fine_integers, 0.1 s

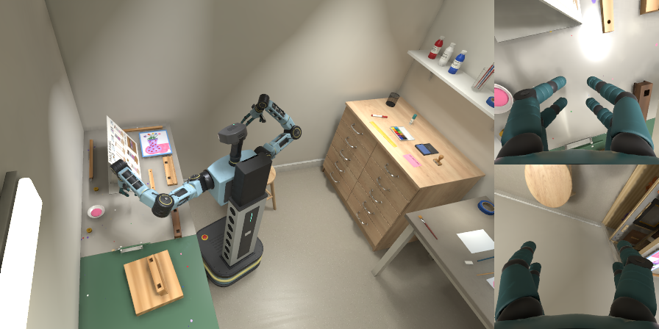R 321 -335 254, 35 1 -94, 0 100 1, 112, tips 19 -66 131, 19 66 131, -19 66 131, -19 -66 131. L 265 537 121, 1 -18 -98, -53 -84 15, 29, tips 19 22 131, 19 -23 131, -19 -22 131, -19 23 131. Base. Camera -968 879 1589, 51 -49 -70, -60 -79 12
32105,-33468,25366,0,27853,77,11170,1860,-6591,13113,1857,6580,13117,-1857,6579,13118,-1857,-6578,13118,26509,53735,12051,28556,-8165,832,2851,1858,2213,13140,1857,-2258,13122,-1857,-2245,13126,-1857,2263,13093,0,0,0

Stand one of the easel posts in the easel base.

32102,-33468,25366,-1,27857,61,11170,1860,-6583,13117,1857,6567,13123,-1857,6567,13123,-1857,-6567,13123,30758,59773,12354,29255,-7368,4128,2858,1858,2225,13143,1857,-2283,13129,-1857,-2269,13132,-1857,2220,13132,-2,-8,-2
